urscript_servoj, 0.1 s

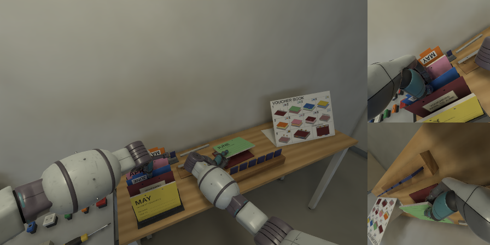R joints 46 9 -15 68 -43 -92 -106, 775 -441 79, 29 -95 9, -12 -12 -99, 3, tips 21 47 154, 33 69 154, 9 71 153. L joints 106 29 -107 97 51 -60 76, 775 8 195, 0 1 -100, -99 11 0, 0, tips 21 -49 152, 33 -67 153, 9 -65 154. Torso joints 534. Base. Camera 187 51 822, 77 -32 -55, -45 -89 -10
servoj([0.7961, 0.1573, -0.2568, 1.1820, -0.7546, -1.6114, -1.8487]) # right
rq_move(248) # right
set_thumb([0.021, 0.047, 0.154]) # right
set_index([0.033, 0.069, 0.154]) # right
set_middle([0.009, 0.071, 0.153]) # right
servoj([1.8424, 0.5122, -1.8663, 1.6879, 0.8906, -1.0499, 1.3279]) # left
rq_move(255) # left
set_thumb([0.021, -0.049, 0.152]) # left
set_index([0.033, -0.067, 0.153]) # left
set_middle([0.009, -0.065, 0.154]) # left
set_torso([0.534])
set_base([0.000, 0.000, 0.0000])

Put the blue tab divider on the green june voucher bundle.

servoj([0.7962, 0.1575, -0.2588, 1.1794, -0.7587, -1.6104, -1.8446]) # right
rq_move(255) # right
set_thumb([0.023, 0.057, 0.151]) # right
set_index([0.032, 0.064, 0.153]) # right
set_middle([0.009, 0.068, 0.152]) # right
servoj([1.8427, 0.5103, -1.8656, 1.6809, 0.9000, -1.0510, 1.3226]) # left
set_thumb([0.025, -0.075, 0.141]) # left
set_index([0.031, -0.058, 0.149]) # left
set_middle([0.007, -0.051, 0.147]) # left
set_base([0.000, 0.000, 0.0002])
